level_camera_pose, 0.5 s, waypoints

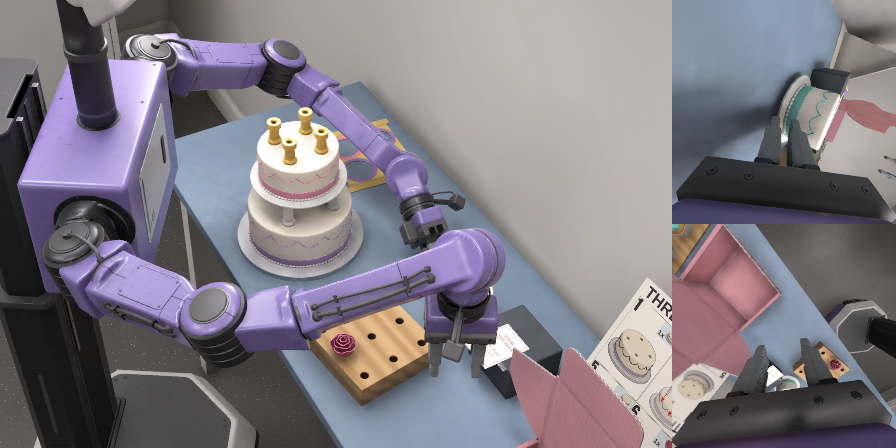R 172 1169 945, 0 100 0, -100 0 4, 46. L 209 1441 1377, 33 51 -79, 20 -86 -47, 14. Base. Camera 1474, 0 69 72, 100 -1 0
R543792486500600500400500504046 L552860594533551421520414453014 B500500500

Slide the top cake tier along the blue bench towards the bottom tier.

L553864591
